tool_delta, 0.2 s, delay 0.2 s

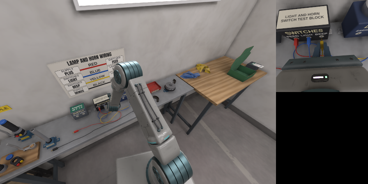R -237 730 566, -32 75 58, 87 -1 49, 11. Camera 780, 0 70 71, 100 0 0

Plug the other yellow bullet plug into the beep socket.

R508500505500500500489
